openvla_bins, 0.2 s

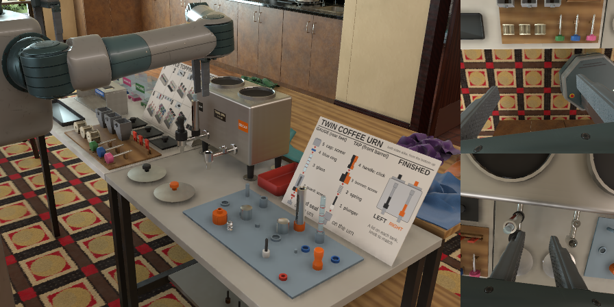R -99 -216 1707, 2 91 42, 59 33 -74, 41. L -652 -412 1798, -1 91 40, 71 29 -64, 128. Base. Camera 790, 1 -91 -41

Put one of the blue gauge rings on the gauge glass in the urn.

145 152 106 129 129 127 81 128 128 128 128 128 128 255 128 128 128
